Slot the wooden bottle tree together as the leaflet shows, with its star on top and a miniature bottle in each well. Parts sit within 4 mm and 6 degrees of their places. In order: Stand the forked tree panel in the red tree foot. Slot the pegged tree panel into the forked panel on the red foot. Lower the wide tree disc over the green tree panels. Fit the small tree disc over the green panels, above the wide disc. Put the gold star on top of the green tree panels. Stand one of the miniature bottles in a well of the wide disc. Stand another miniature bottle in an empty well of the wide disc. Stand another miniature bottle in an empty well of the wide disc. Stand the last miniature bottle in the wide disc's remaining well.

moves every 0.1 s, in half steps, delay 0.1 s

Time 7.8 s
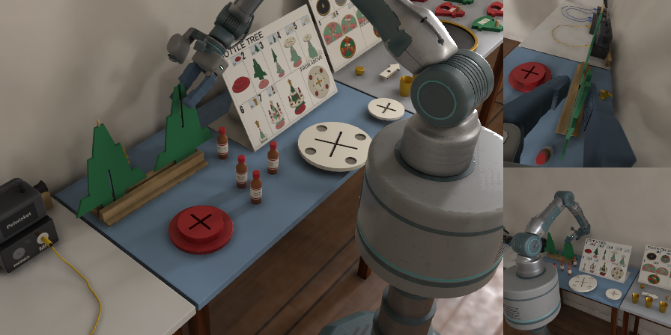C540 R451712565443557441428501570029e537605559

hold
hold
R501498499
R501498499500500500470
hold
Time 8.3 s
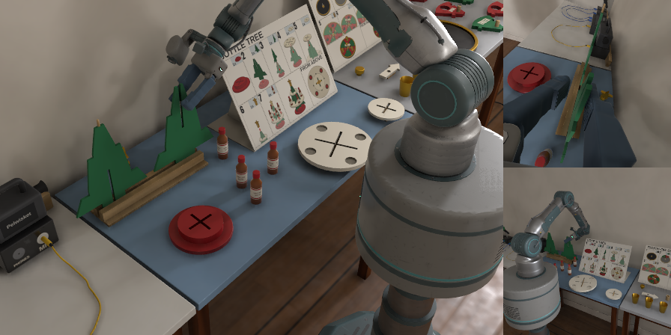C540 R451712564443557441428501570029e537605559

hold
hold
hold
hold
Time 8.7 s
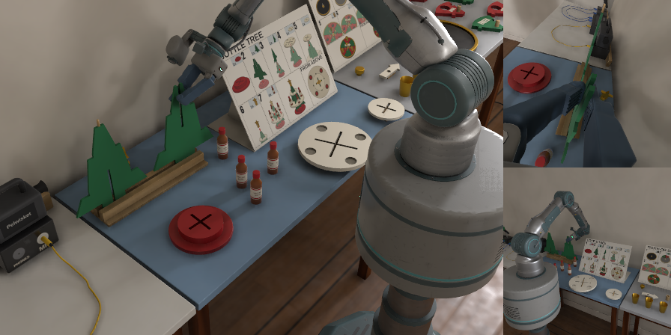C540 R451712564443557440428502570005e537606559

hold
R501490499
R501480499
R501468499
R500460497
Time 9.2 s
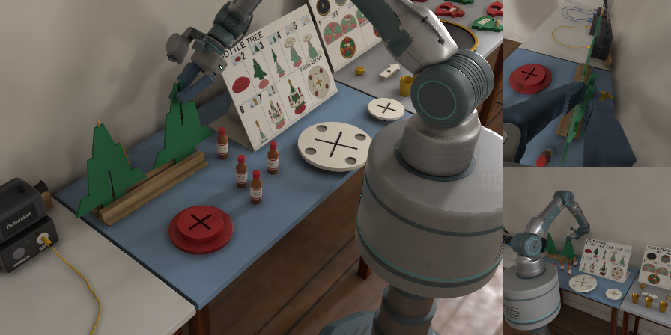C540 R451710564444557440428502570005e537605558

R501462499
R501468499501500501500
R501480499
R501488499
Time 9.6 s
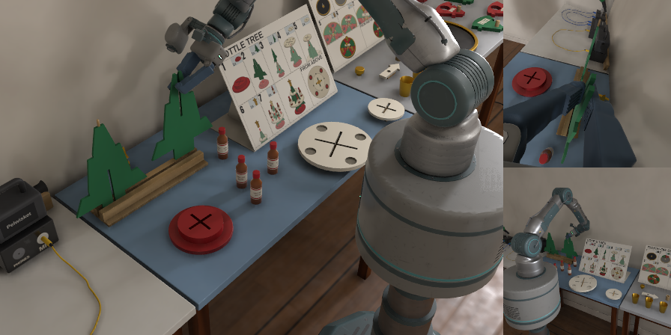C540 R451703564443557441428501570005e539600556

hold
R501496499
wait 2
R500472497
R500448492
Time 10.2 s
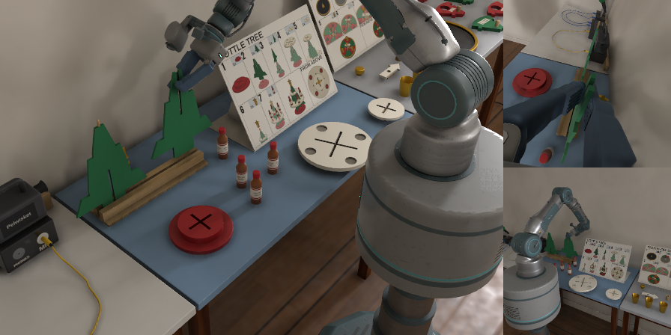C540 R451702564443557441428501570005e540599556

R505436470
R509444444
R515482415
R520520397
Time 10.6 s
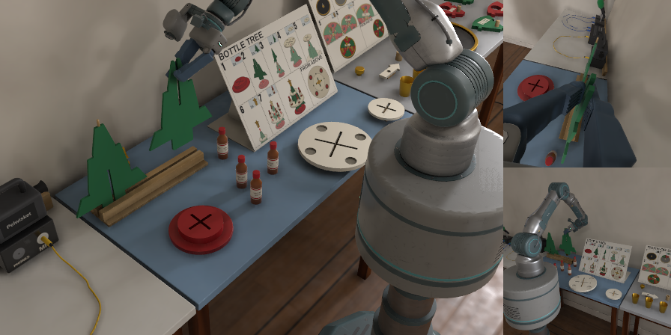C540 R451691559443557441429501570005e543590550

R523522386
R527506382500500500500
R531506380500502500500
R533514384
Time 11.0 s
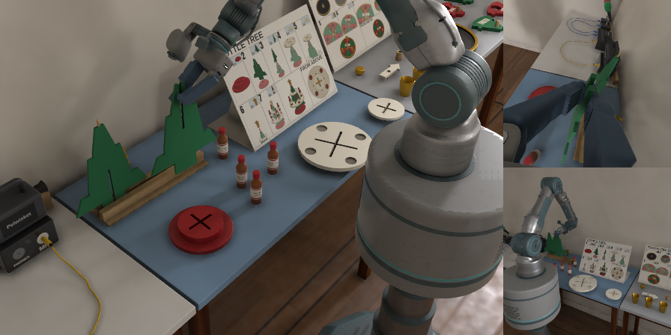C540 R456694535443557441429500570005e544583539

R531510391
R529500398
R526502415
R520514435
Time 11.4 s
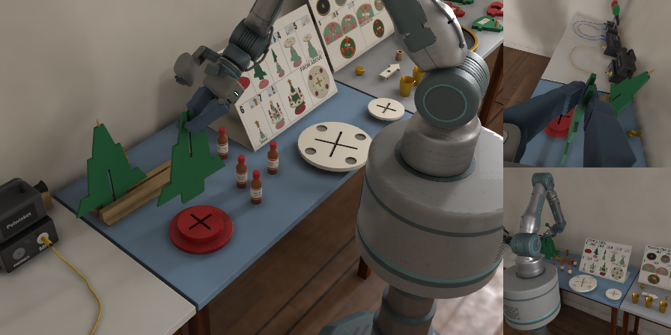C540 R463696511442557442430500571005e544577527

R513524465
R507524487
R504516499
R504508499
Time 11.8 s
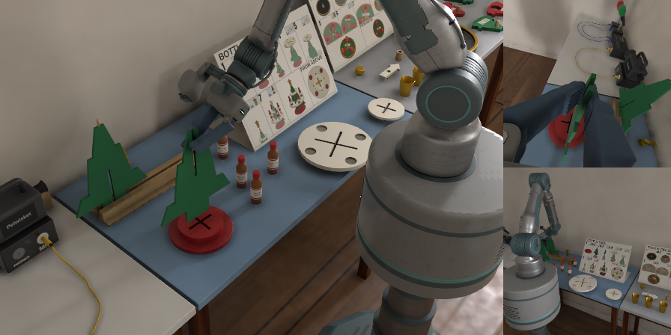C540 R465701502442557442429501571005e542578524

R504500499500502500500
hold
hold
R501498501
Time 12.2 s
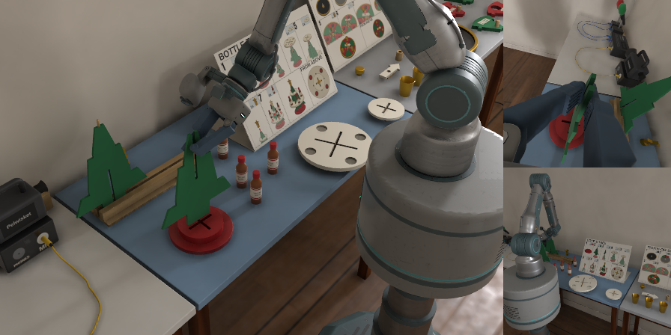C540 R466702501442557442430501571005e541579524

hold
hold
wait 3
R504496501
hold
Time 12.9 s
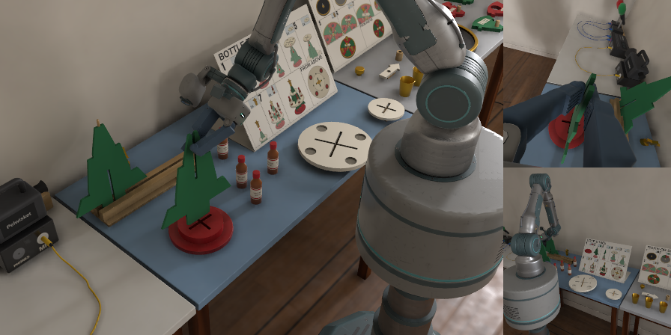C540 R465703502442557442430501571005e541579524

hold
hold
R504502501
R509508503
R509512503
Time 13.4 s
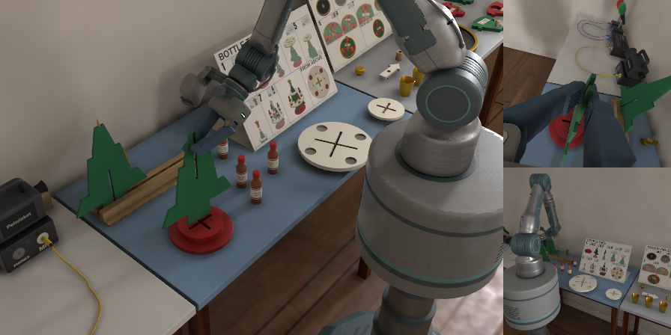C540 R466704502442557442430501571005e540580525

R504510501
R503508500
R503506500
R503506500
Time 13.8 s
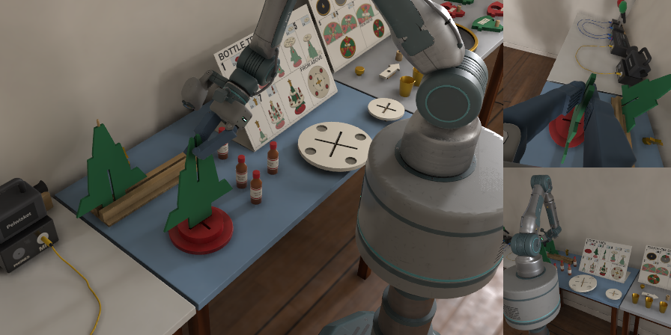C540 R466706502442557442430501571005e539581526

R503504500
R503502500
hold
hold
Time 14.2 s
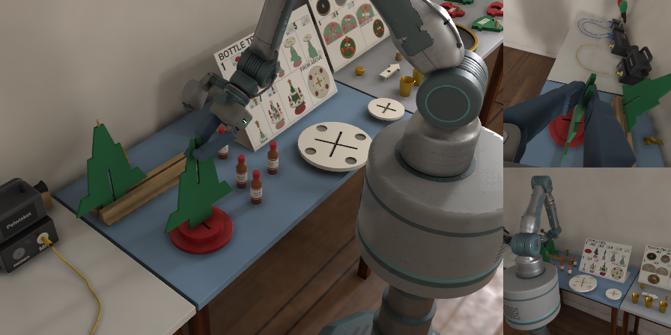C540 R467707502442557442430501571005e538582526

R501502499
R501506499501498499500
R501508499
R503508500
R503508500
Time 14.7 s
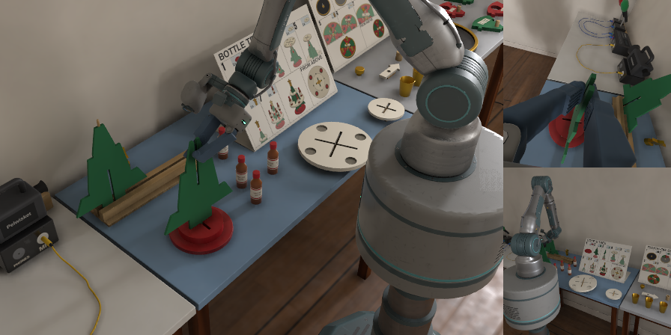C540 R466708502443558442429501571005e537583527

R503510500
hold
hold
hold
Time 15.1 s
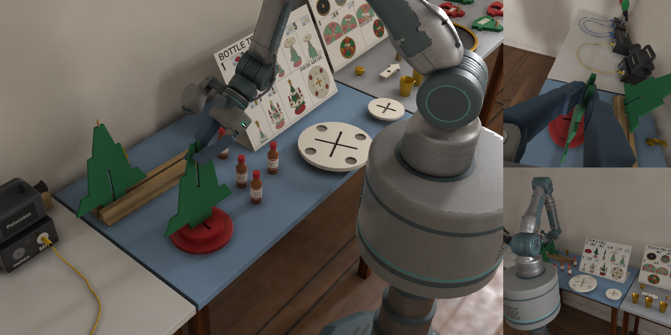C540 R466710502443557441429501571005e536584527

R504506499
R503512500
R503514500
R503510500
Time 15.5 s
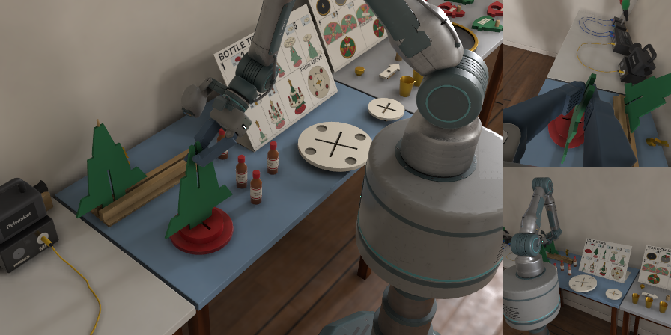C540 R466711502443557441429501571005e535585527

R503508500
hold
R503506500
R504502499
R504500499
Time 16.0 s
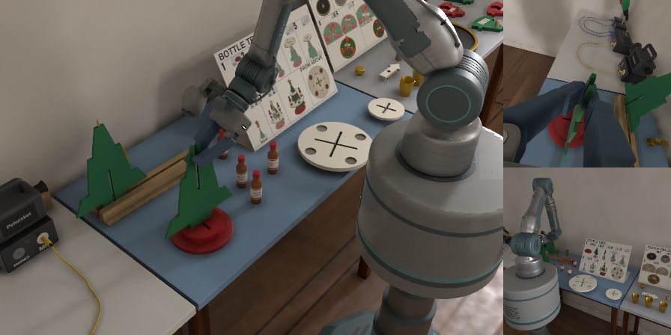C540 R466711502443557441429501571005e535585527

R503496500
hold
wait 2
R504496499501500501516
hold
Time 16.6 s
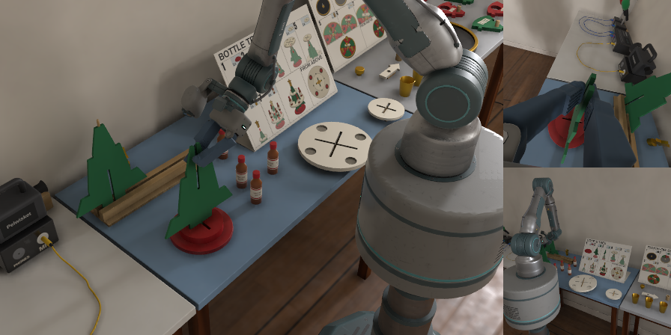C540 R466711502443557441429501571005e535585527

R503496500
hold
R501498501
R499498504
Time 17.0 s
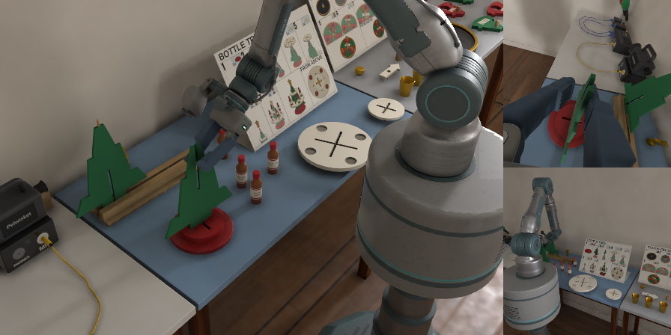C540 R466711502442557442429501571022e535585527

R499498507
hold
hold
hold
R518482516500500500508
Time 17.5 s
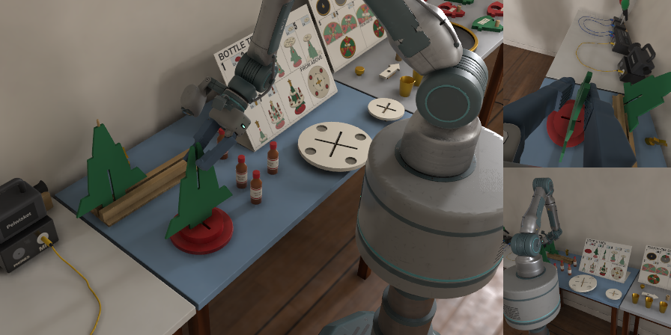C540 R466711503443557442429501571022e535585528

R534464534
R546450547499500499500
R541452553
R499478561
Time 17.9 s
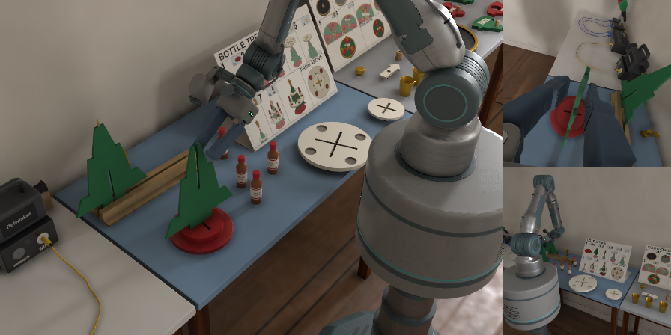C540 R473703511443557442429501571030e545578531

R452510568
R420538567
R407550560500498500500
R403552550500498500500
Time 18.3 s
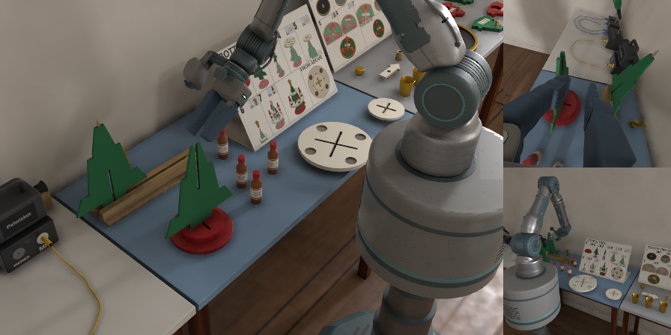C540 R464706523443558441429502570030e540585538

R400552547
R403548550501500501500
R410544551
R422540538
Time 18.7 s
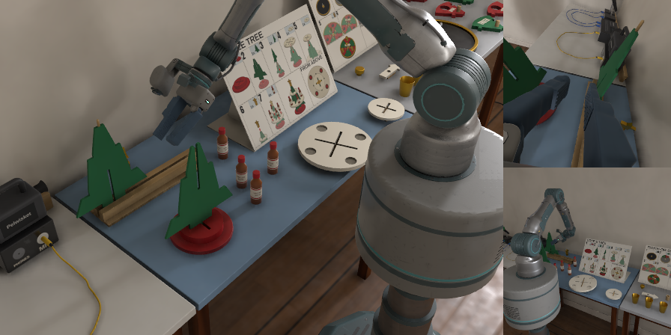C540 R439719536445558440427503569030e525608546

R436538521
R456528501503502503500
R473518487
R486508486
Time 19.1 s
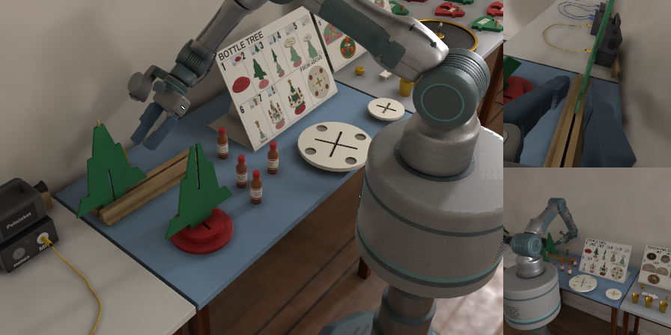C540 R428726540445558440427502569030e520618547

R495506491
hold
hold
hold
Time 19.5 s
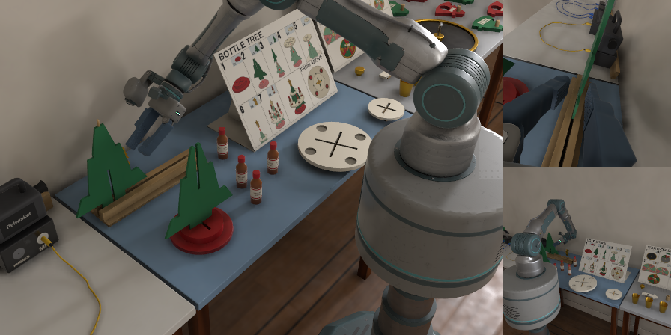C540 R426728538444558441428501569030e519620546

R492504491
R482514481
R474524470
R471528467
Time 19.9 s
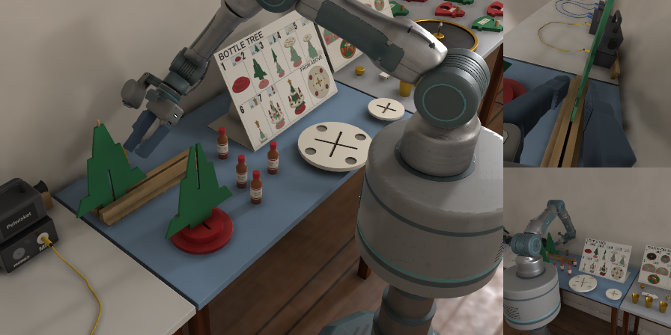C540 R423730536444558441428501569030e517622545

R470528465
R474528467
R482520473
R490512481
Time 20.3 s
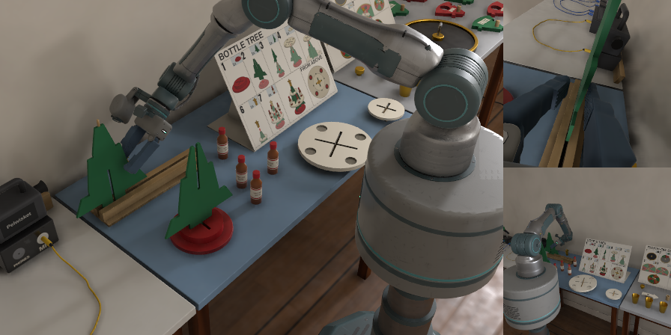C540 R417737529444558441428501569030e512629541

R497504491
hold
R503496500
hold
R503496500499502501470
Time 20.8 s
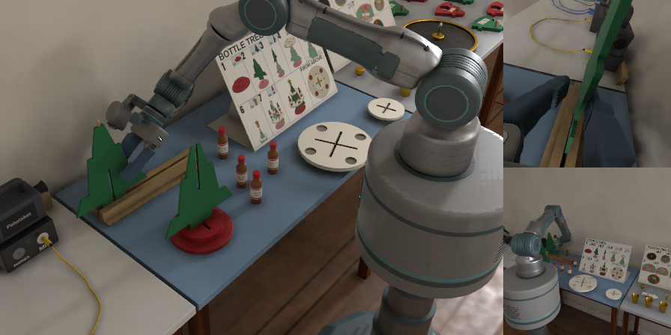C540 R415739527444558441428501569030e511631539

hold
R503496500500500500500
hold
hold
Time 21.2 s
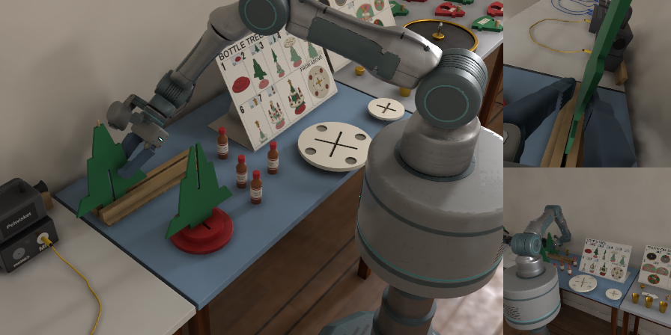C540 R415739527443557441428501570009e511631539

R503498500
R503496500
R503490500
R503480500
R503468500
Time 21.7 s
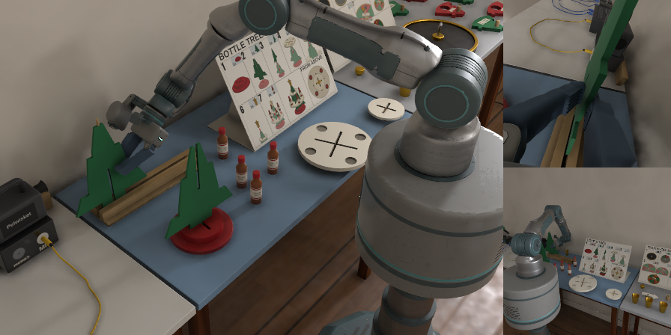C540 R415738526444558441428501570005e512629539

R503460500
R503460500
R503468500
R503478500
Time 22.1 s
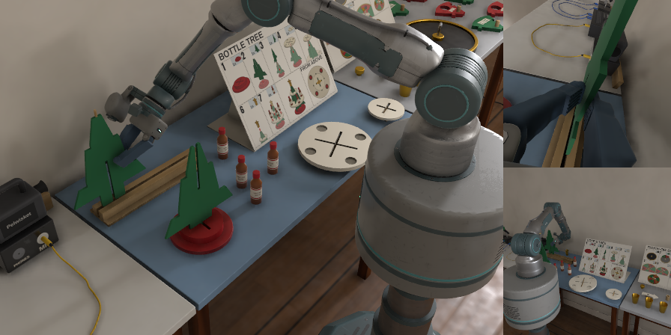C540 R415731526444558441428501570005e513625539

R503488500
R503492500
hold
hold
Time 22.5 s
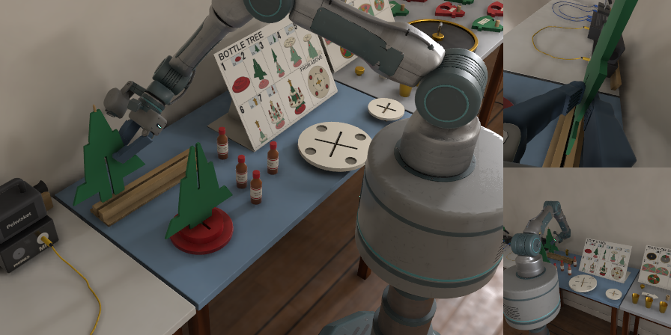C540 R415729527444558441428501570005e513623538

hold
R507468502501498501500
R514436503501494501500
R542416512501480501500
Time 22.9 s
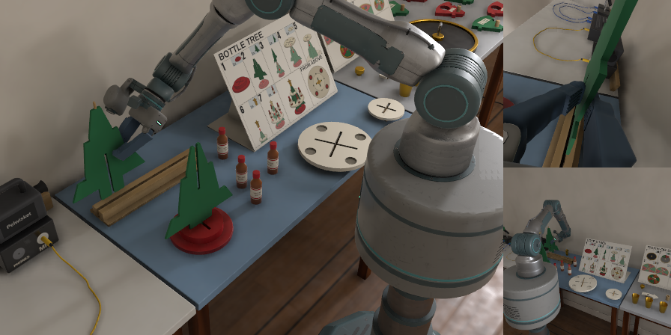C540 R415725527444558441428500569005e514621538

R577420522500462500500
R606440532500448500500
R624466539502440499500
R630484539502436499500
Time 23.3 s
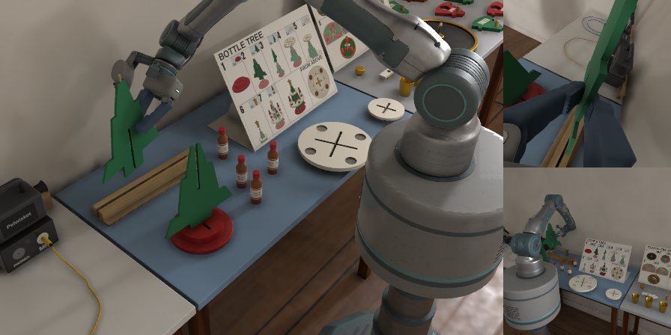C540 R433710532463558428411499545005e521612543

R628490540500434500500
R618492540500434500500
R608488539500436500500
R596484534502436500500
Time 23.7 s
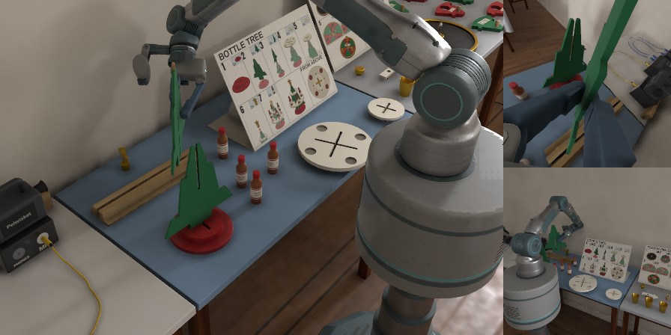C540 R461708542504559419400498493005e524615551

R585482528502434502500
R573482520502434500500
R564480512503434499500
R554478501501434498500
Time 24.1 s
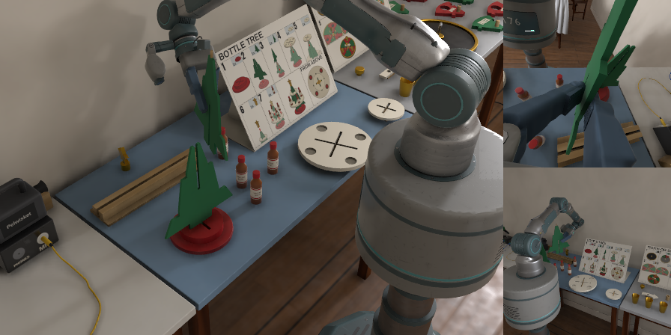C540 R475704547536560429412497453005e523617550

R546476490501436498500
R538476481503436497500
R535474473503434497500
R532474469502434496500
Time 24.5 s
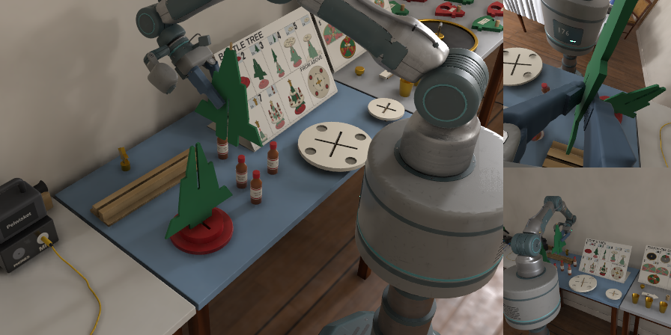C540 R485699544568561459449499414005e518612537

R530474467503436496500
R526474469503436497500
R522472470501436496500
R520470474501436496500
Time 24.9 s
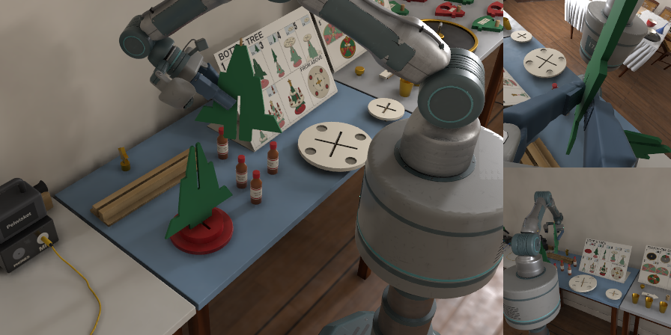C540 R490694538580559491488501401005e517606525

R517470477502436496500
R513468481500438498500
R509466483500438498500
R504466487501438498500
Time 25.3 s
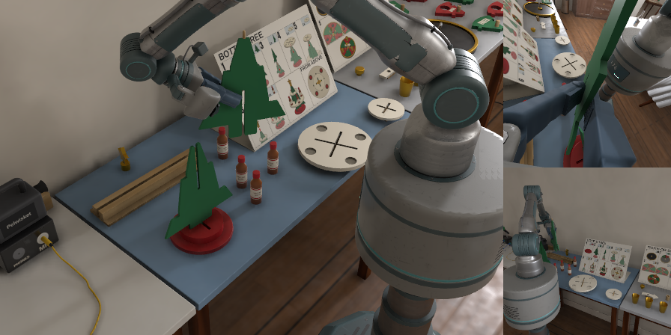C540 R493688533576558530536501407005e520596509

R499466487501438498500
R493466489501438498500
R489464489501438498500
R482464487500438500500
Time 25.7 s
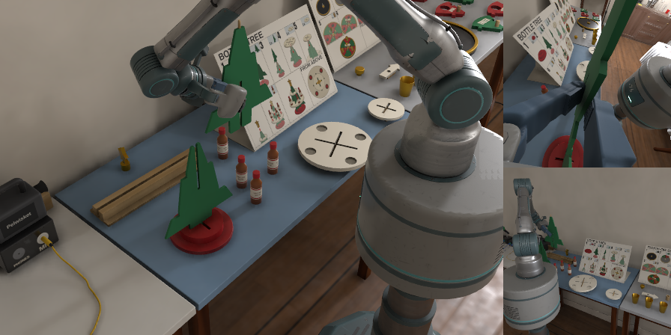C540 R491680530551556565579501439005e531583494

R478464485500438500500
R472464482500438500500
R469464479500438500500
R467464475501438502500
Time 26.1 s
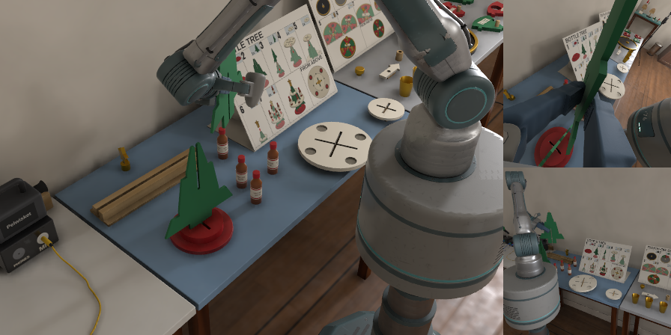C540 R484673526515556581598500482005e544573488

R467464467500438502500
R467466460500438502500
R468468455500438500500
R474474447500438500500
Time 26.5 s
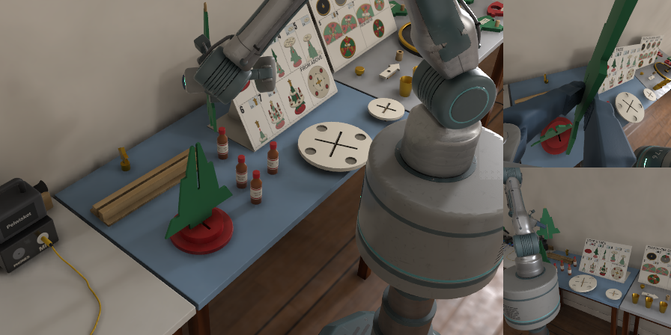C540 R477666518476556579596500529005e559565487

R479480442500440500500
R487492444500448500500
R492502449498456499500
R497514463498470499500
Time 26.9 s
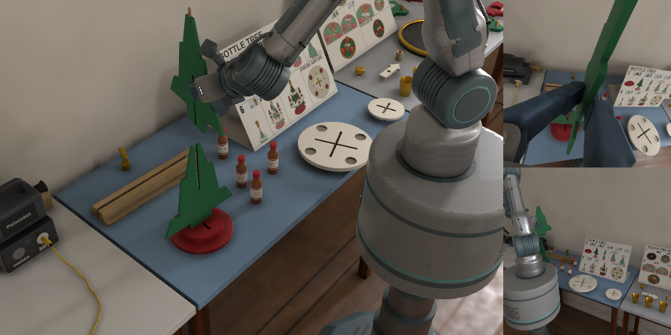C540 R473665507449556565579500561005e568561487

R501520480499484502500
R502516491499492501500
R504508496500496500500
R504500499500498500500
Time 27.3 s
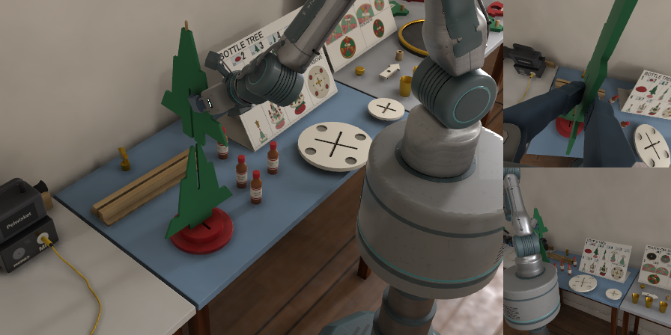C540 R473669502442557558571500570005e570561487

hold
hold
hold
R503504503
R503510506
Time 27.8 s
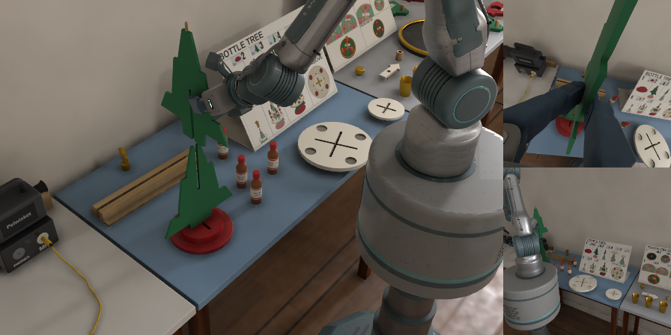C540 R473669502442557558571500571005e570561487

R503512503
R504510501
R504508501
R504508501
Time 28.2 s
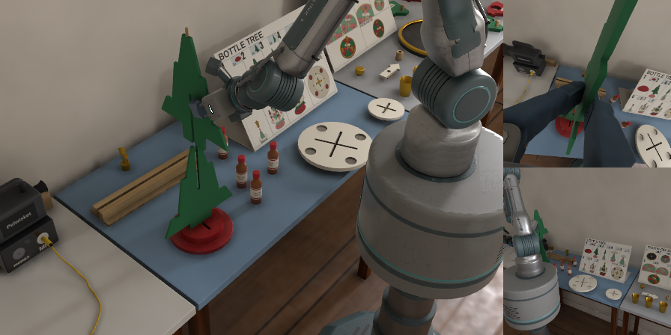C540 R473672503442557558571500571005e568562487

R503508500
R503508500
hold
hold
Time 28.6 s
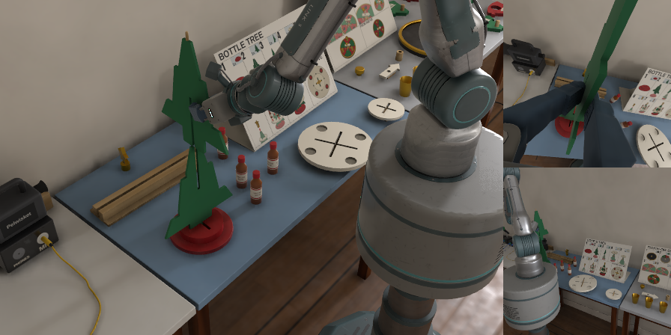C540 R473674503441556558571500571005e566562486

hold
R503512500
R503526500
R503546500
R501562501
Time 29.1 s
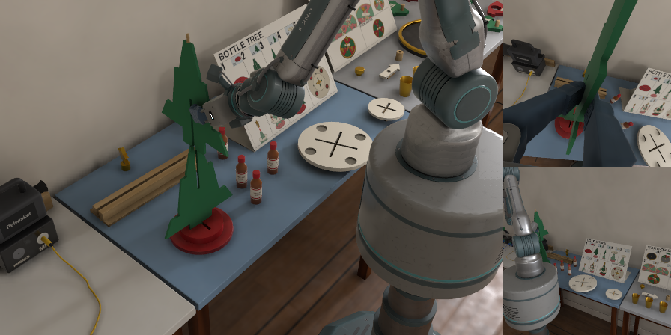C540 R473677502441555559571501571005e561564484

R503572500497498497500
R503578500
R503576500
R503570500
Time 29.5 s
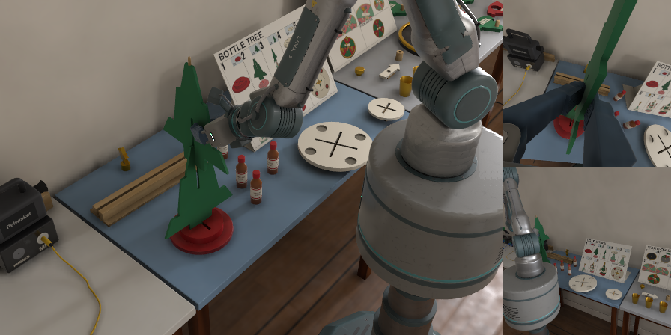C540 R472691502441555559570500571005e549571480

R504558501
R504546501
R504530501
R503518500
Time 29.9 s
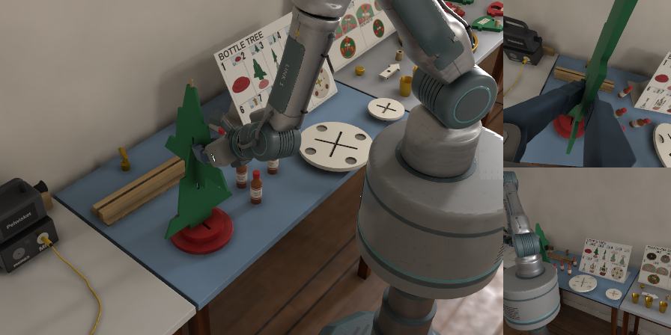C540 R473701503441555558570501571005e542577477

R503510500
hold
hold
R500512497499500493500
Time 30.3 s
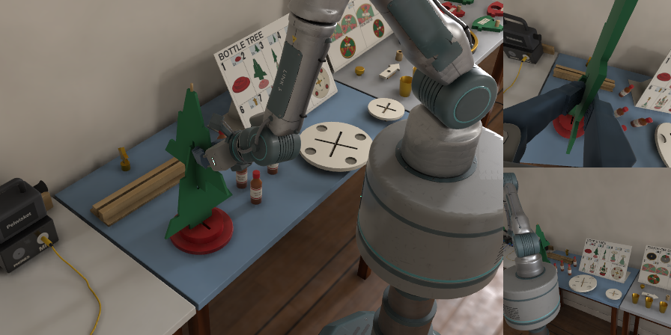C540 R473702503441556558570500571005e542577477

R494518494497500489500
R496520496
R501520499
R504518502497500497500
